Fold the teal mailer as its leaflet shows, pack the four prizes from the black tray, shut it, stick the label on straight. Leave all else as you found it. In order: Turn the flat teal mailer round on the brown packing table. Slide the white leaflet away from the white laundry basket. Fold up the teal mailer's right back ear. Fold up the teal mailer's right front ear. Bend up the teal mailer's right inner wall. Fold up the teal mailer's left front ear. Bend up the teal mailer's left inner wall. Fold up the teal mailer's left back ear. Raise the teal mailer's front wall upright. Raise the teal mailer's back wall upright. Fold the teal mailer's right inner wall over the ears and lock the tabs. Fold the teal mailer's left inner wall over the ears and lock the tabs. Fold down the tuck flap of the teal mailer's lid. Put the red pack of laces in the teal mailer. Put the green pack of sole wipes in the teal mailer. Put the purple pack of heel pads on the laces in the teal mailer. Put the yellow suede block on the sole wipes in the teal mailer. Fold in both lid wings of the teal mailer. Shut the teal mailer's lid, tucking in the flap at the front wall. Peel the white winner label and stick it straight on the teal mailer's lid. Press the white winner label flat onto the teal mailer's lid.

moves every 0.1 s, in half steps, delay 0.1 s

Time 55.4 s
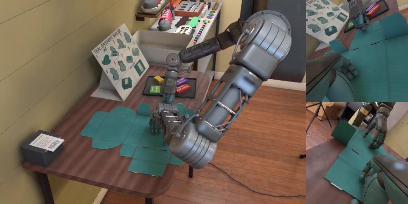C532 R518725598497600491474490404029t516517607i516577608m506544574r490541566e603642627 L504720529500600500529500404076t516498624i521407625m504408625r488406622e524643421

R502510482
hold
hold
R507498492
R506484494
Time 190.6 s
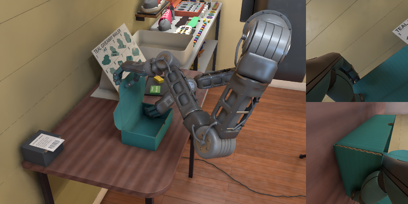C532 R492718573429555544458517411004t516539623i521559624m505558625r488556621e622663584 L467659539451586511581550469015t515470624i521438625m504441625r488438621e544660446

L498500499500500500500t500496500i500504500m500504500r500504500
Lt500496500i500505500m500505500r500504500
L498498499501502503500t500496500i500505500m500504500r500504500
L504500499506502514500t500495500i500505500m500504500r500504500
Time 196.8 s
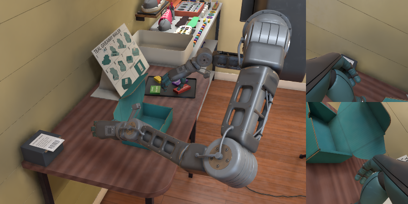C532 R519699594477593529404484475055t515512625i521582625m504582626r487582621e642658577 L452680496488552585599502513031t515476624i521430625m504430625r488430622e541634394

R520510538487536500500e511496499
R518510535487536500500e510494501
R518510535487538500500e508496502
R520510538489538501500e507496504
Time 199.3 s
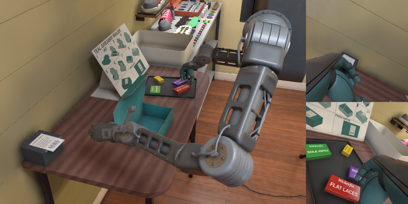C532 R540709630495600500452498588055t515512625i521582625m504582626r487582621e642657581 L450681496489550586599500513031t515476624i521430625m504430625r488430622e540634395

hold
R487508502499492497500i500499500m500499500r500499500
R473516506499484496500
R468518509502480494500
R473522506500480494500
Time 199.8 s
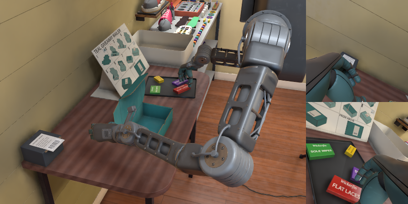C532 R537711631497600500447499585055t515512625i521582625m504582626r487582621e640658584 L450681496489550586599500513031t515476624i521430625m504430625r488430622e540634395

R482532503
R493538502500496500500t500505500i500495500m500494500r500495500
R500532500
R502520501i500495500m500494500r500495500
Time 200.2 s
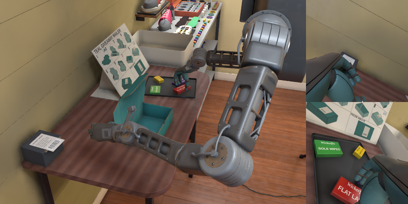C532 R534718632500600500439500579053t515513625i521580625m504580626r487580621e637658588 L450681496489550586599500513031t515476624i521430625m504430625r488430622e540634395

R500510500t500504500i500495500m500494500r500495500
Rt500504500i500495500m500494500r500495500
Rt500504500i500495500m500494500r500496500
Rt500500499i500495500m500499500r500496500
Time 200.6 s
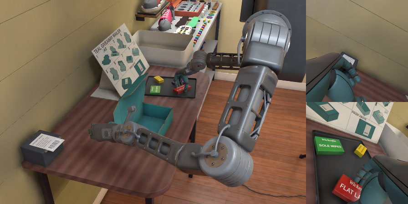C532 R533720632500600500439499579040t515518625i521573625m504572626r487573621e636659588 L450681496489550586599500513031t515476624i521430625m504430625r488430622e540633395

Ri500495500r500496500
Rt500505499i500499499m500498499r500494500
Rt501511499i500498499m500497499
Rt501517498i500496499m500496499r500499500
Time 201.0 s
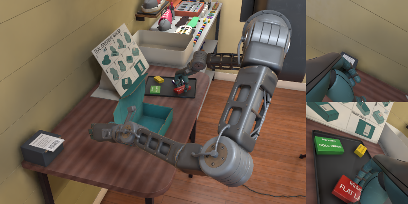C532 R533720632499600500439499579039t515516624i521570626m504571626r487569621e636659588 L450681496489550586599500513031t515476624i521430625m504430625r488430622e540634395

Ri500494499r500499500
R501496498r500498499
R501472498t499513498i500493499m500496499
R499442497498498499500
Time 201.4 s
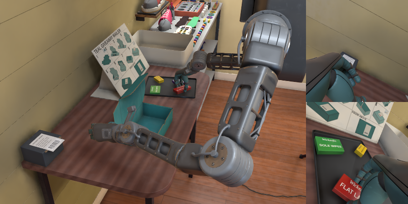C532 R534720632500600500439500579036t516519624i521571625m504570625r487569622e637659588 L450681496489550586599500513031t515476624i521430625m504430625r488430622e540634395

R495418490500494500500e512488523
R488416471500488500500
R476438442500486500500
R466464420498486499500
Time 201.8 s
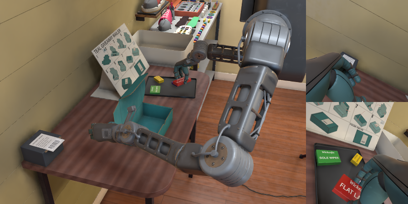C532 R532705629500600500435500576036t516519625i521571625m504570625r487569621e639657591 L450681496489550586599500513031t515476624i521430625m504430625r488430622e540633395

R460482408498486499500
R459490405500486500500
R459494405500486500500t498514497r501498500
R461494406500484500500
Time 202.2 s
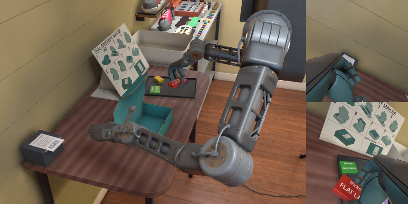C532 R524699610500600500428500569036t516519625i521571625m504570625r487569621e633660587 L450681496489550586599500513031t515476624i521430625m504430625r488430622e540633395

R461492406500484500500
R461492406498486499500e461512477
R457494405498486499500e456508501
R456498406499486502500e451508508
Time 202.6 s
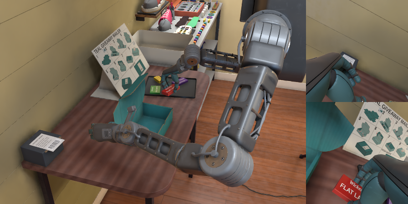C532 R515698590500600500420501560036t515519624i521571625m504570625r488570622e625663581 L450681496489550586599500513031t515476624i521430625m504430625r488430622e540633395

R456502408499486502500e444506512
R456504406498486499500e441506502
R456504408498486499500e434502504
R454506408498484499500e426496516
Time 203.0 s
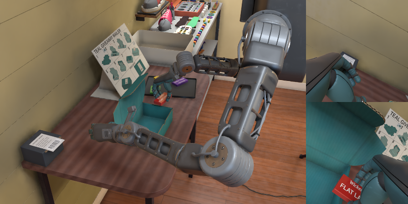C532 R505698569500600500414500552036t515519624i521570625m504570625r488570622e613664583 L450681496489550586599500513031t515476624i521430625m504430625r488430622e540634395

R453506410500484500500e421492513
R453506410499486502500e415488509
R456506406497486501500e416486501
R457514417498488499500e429488480
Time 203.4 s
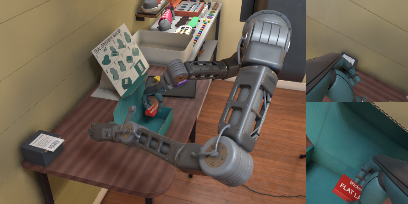C532 R494699549500600500409500542036t515519624i521570625m504570625r488570622e596663585 L450681496489550586599500513031t515476624i521430625m504430625r488430622e540634395

R462538434
R471564453
R484582476
R494580492
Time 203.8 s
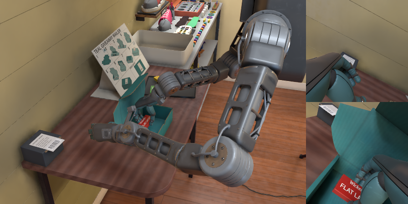C532 R486707535500600499407501537036t515519624i521570625m504570625r488570622e585661579 L450681496489550586599500513031t515476624i521430625m504430625r488430622e540634395

R500558500
R500532500
R500512500r500496499
hold
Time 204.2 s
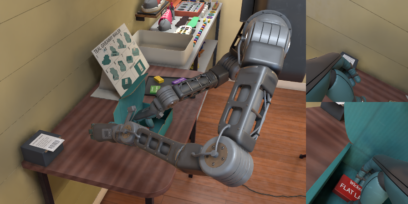C532 R485720534500600499407500537036t515519624i521570625m504570625r488570622e584661576 L450681496489550586599500513031t515476624i521430625m504430625r488430622e540633395

hold
Rt500512498i500494499m500497500r500497499
Rt500505500i500497500m500499500r500499500
Rt500499500i500501500m500501500r500501500
Rt500498500i500503500m500503500r500503500
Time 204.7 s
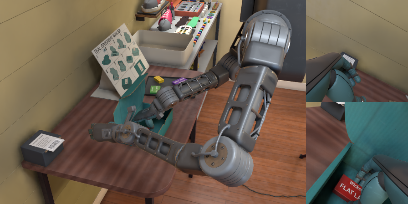C532 R485720534500600499407500537038t515518625i521571626m504570626r487570622e585661576 L450681496489550586599500513031t515476624i521430625m504430625r488430622e540633395

Rt500496500i500505500m500505500r500505500
R500502500t500494500i500508500m500508500r500510500
Rt500497500i500506500r500508500
hold
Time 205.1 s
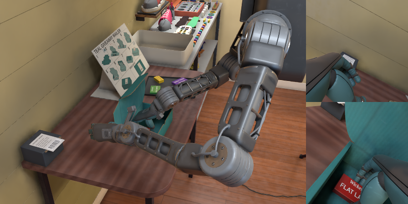C532 R485720534500600499407500537049t515513625i521578626m504577626r487577622e585661576 L450681496489550586599500513031t515476624i521430625m504430625r488430622e540633395

R500498500t500501500r500501500
R500480500t500501500
R500454500t500499500i500502500m500502500r500502500e496498511
R507428504502496501500t500492500i500509500m500509500r500509500e501498523
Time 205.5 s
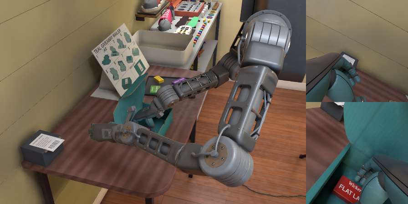C532 R485719534500600499407500537051t515514625i521579626m504579626r487580622e585661576 L450681496489550586599500513031t515476624i521430625m504430625r488430622e540633395

R519408512502494501500e511500531
R535418536500492500500
R545442564500492500500
R552470588501492498500
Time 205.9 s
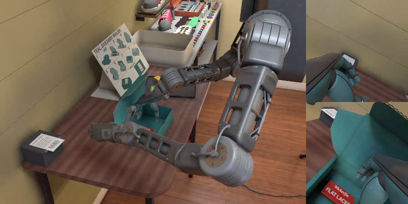C532 R490700539499600499405499532067t515506625i521588626m504588626r487589622e588661583 L450681496489550586599500513031t515476624i521430625m504430625r488430622e540633395

R551488596501492498500
R549498597500492500500e563478587
R549502597500494500500e563470587
R544504600500492500500e561462584
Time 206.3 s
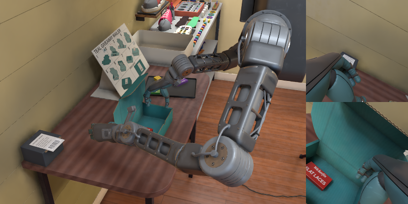C532 R502697560500600500404500527068t515506625i521588626m504588626r487589622e601659601 L450681496489550586599500513031t515476624i521430625m504430625r488430622e540633395

R540504601500492500500e559454579
R528506605500492500500e550448574
R515510605500492500500e537446568
R502514608500494500500
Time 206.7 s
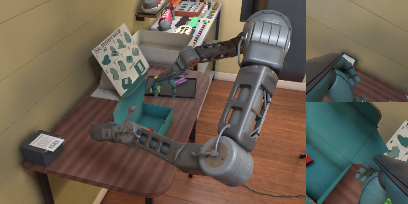C532 R510699582500600499402500521068t515506625i521588626m504588626r487589622e614649618 L450681496489550586599500513031t515476624i521430625m504430625r488430622e540633395

R490518606500494500500
R481520605501492498500
R475518605500492500500
R475518605500492500500
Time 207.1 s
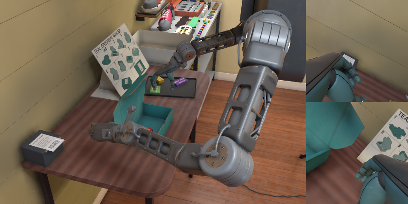C532 R508702605500600500401500515068t515506625i521588626m504588626r487589622e618639629 L450681496489550586599500513031t515476624i521430625m504430625r488430622e540633395

R475520605500494500500
R475522605500494500500
R476522603502492501500
R483514572
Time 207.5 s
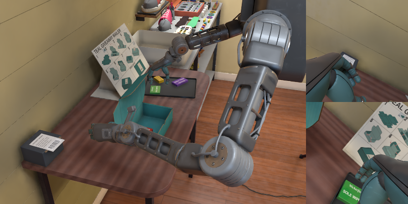C532 R503707628500600499401500510068t515506625i521588626m504588626r487589622e614632635 L450681496489550586599500513031t515476624i521430625m504430625r488430622e540633395

R493504529
hold
hold
R488522477
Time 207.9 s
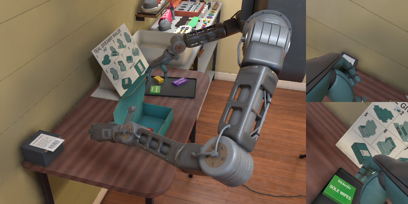C532 R501708635500600500400500509068t515506625i521588626m504588626r487589622e611631636 L450681496489550586599500513031t515476624i521430625m504430625r488430622e540633395

R477544459
R482552465
R495546488t500504500i500496500m500495500r500495500
R502534501500500500500
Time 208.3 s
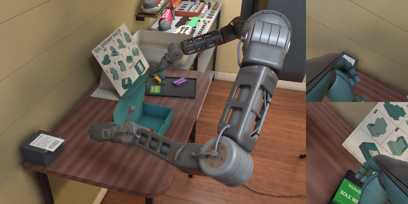C532 R498717629500600500400500509068t515506625i521588626m504588626r487589622e608637632 L450680496489550586599500513031t515476624i521430625m504430625r488430622e540633395

R500520500t500504500i500496500m500495500r500495500
R498508499t500504500i500496500m500495500r500495500
Rt500504500i500496500m500495500r500495500
Rt500504500i500495500m500495500r500495500
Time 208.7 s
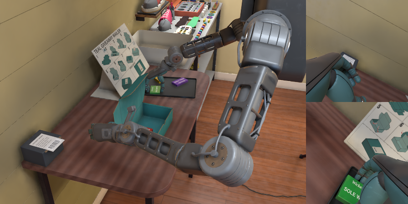C532 R498720629500600500400500508056t515511625i521583626m504582626r487582622e606639630 L450681496489550586599500513031t515476624i521430625m504430625r488430622e540633395

R502502501t500504500i500495500m500495500r500495500
Rt500504500i500495500m500495500r500495500
Rt500499500i500495500m500498500r500495500
Rt500502500i500499500r500499500
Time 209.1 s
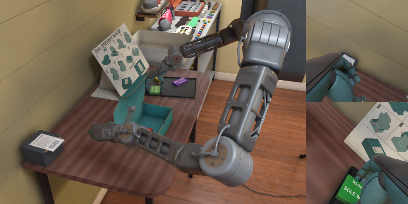C532 R498720629500600500400500508050t515513625i521577626m504577626r487576622e606639630 L450681496489550586599500513031t515476624i521430625m504430625r488430622e540633395

Rt500508499i500497499m500499499r500499500
R502498501t500514498i500495499m500497499r500499499
R502476501t500515498i500493499
R501446498t500514498i500492499m500495499
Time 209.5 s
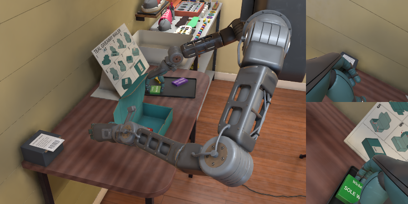C532 R498720629500600500400500509048t516514624i521577625m504577625r487576622e607639630 L450681496489550586599500513031t515476624i521430625m504430625r488430622e540633395

R502420488500504500500
R507410473500508500500
R516430442500510500500e522488509
R525460414498512499500e519506493
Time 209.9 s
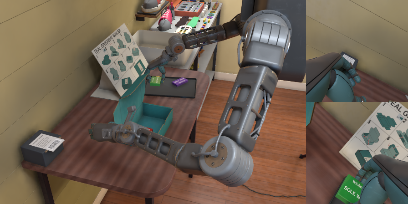C532 R499703625500600500401500513047t516514624i521577625m504577625r487576621e611634634 L450681496489550586599500513031t515476624i521430625m504430625r488430622e540633395

R528482398498512499500
R529488396500510500500
R529490396500510500500
R529492396500510500500
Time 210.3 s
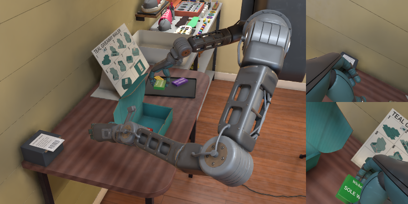C532 R505698603500600500402500521047t516514624i521577625m504577625r487576621e615638630 L450681496489550586599500513031t515476624i521430625m504430625r488430622e540633395

R522494396500510500500
R510496396500510500500
R488502398499512497500e460552433
R466506401499512497500e442552425
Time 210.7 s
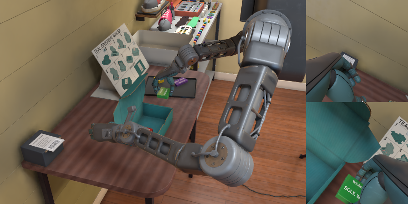C532 R508698580500600500404500529047t516514624i521577625m504577625r487576621e614648619 L450681496489550586599500513031t515476624i521430625m504430625r488430622e540633395

R448510406500510500500e433546420
R446516412500508500500e434536418
R453538429500506500500t499513498r501498500e450522434
R465562451
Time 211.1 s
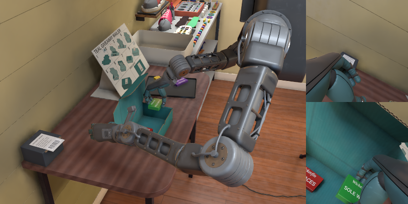C532 R497701561500600499407500536047t516514624i521577625m504577625r487576621e600658602 L450681496489550586599500513031t515476624i521430625m504430625r488430622e540634395

R483580476
R493584489
R499564497
R500536500
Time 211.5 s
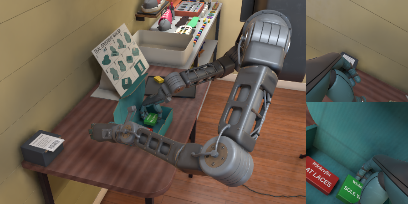C532 R494717556501600500407501536048t515514624i521577625m504577625r488576622e596660594 L450681496489550586599500513031t515476624i521430625m504430625r488430622e540633395

R502516501
R502504501
hold
hold
hold
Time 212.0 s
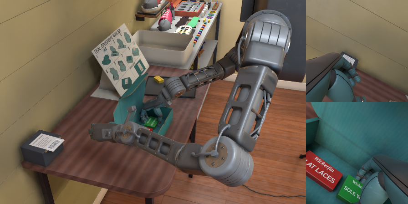C532 R494720556500600499407500536048t515514624i521577625m504577625r488576622e596661593 L450681496489550586599500513031t515476624i521430625m504430625r488430622e540633395

hold
Rt500507500i500496500m500498500r500499500
Rt500501500i500499500m500499500r500499500
Rt500498500i500502500m500502500r500502500
Rt500496500i500504500m500504500r500505500
Rt500494500i500509500m500509500r500510500
Rt500495500i500507500m500507500r500507500
Rt500498500r500504500
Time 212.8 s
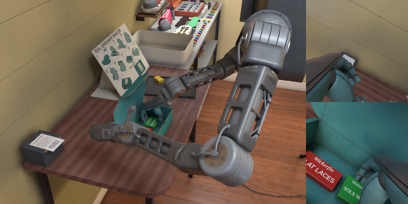C532 R494720556500600499407500536057t515509624i521581626m504581625r488582622e596661593 L450681496489550586599500513031t515476624i521430625m504430625r488430622e540633395

Rt500501500
R500486500
R500460500
R505432504500504500500t500505500i500495500m500495500r500495500e500496515
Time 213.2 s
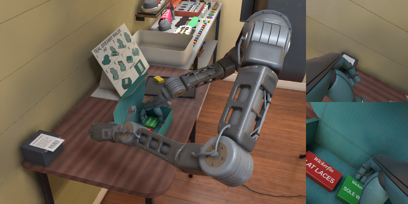C532 R494720556500600500407500536063t515508624i521586626m504585625r488586622e596661593 L450681496489550586599500513031t515476624i521430625m504430625r488430622e540633395

R516410509500512500500e505496516
R533414527500516500500t500501500i500501500m500499500
R550438554500518500500t500505500i500498500m500499500r500499500
R558466577501518498500t500499500i500499500
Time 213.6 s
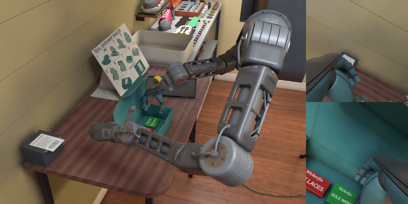C532 R497702558499600499410500543055t515512624i521582626m504582625r488581622e598660597 L450680496489550586599500513031t515476624i521430625m504430625r488430622e540633395

R558488590501518498500t500505500i500496500m500498500
R554500595500518500500t500499500i500499500e562476555
R549508597500518500500e560470555
R541510601501518498500t500499500e556466549
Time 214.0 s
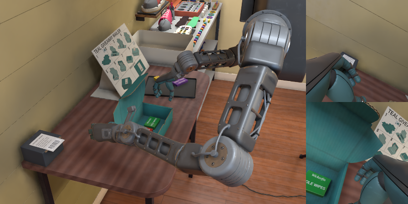C532 R508698574500600499416500554051t515514624i521580626m504581625r488581622e612656607 L450681496489550586599500513031t515476624i521430625m504430625r488430622e540633395

R537512602501518498500e551464545
R535512603502518501500
R532514604502518501500
R530514604500518500500
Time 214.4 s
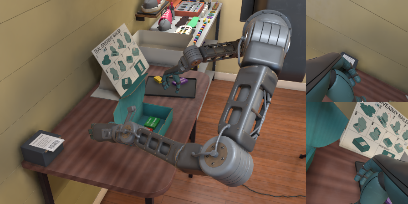C532 R519700599500600499425500566052t515513624i521580626m504580625r488581622e624649617 L450681496489550586599500513031t515476624i521430625m504430625r488430622e540633395

R530514606500518500500
R530516606501518498500e527462534
R530516604501518498500e523462533
R528514605502518501500
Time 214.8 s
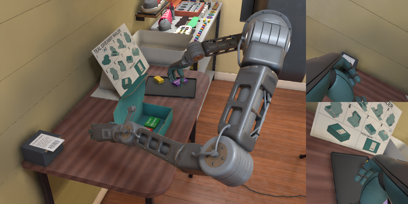C532 R526704621500600499434501575052t515513624i521580626m504580625r488581622e631641624 L450681496489550586599500513031t515476624i521430625m504430625r488430622e540633395

R530514604502518501500
R530514604500518500500
R530514606500518500500e511472518
R525510581500514500500
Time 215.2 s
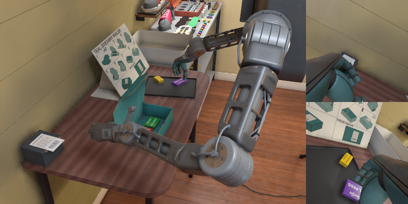C532 R533707644500600499445501584052t515513624i521580626m504580625r488581622e636634628 L450681496489550586599500513031t515476624i521430625m504430625r488430622e540633395

R513504540
hold
hold
hold
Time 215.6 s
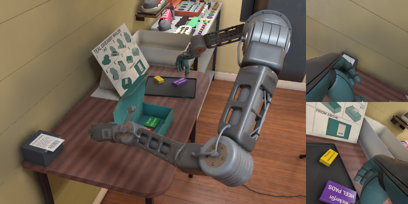C532 R536708655500600499450501587052t515513624i521580626m504580625r488581622e637631630 L450681496489550586599500513031t515476624i521430625m504430625r488430622e540633395

R488512492502490501500t500496500i500504500m500504500r500504500
R478522483502482501500
R475528480500478500500
R478528483500478500500
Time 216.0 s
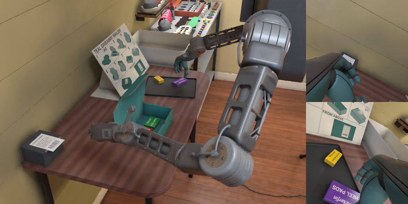C532 R534710653500600500445500583057t515511624i521583626m504583625r488584622e635632630 L450681496489550586599500513031t515476624i521430625m504430625r488430622e540633395

R486534491500486500500
R495540496t500506500i500496500m500495500r500495500
R501534498
R500520500i500495500m500495500r500495500
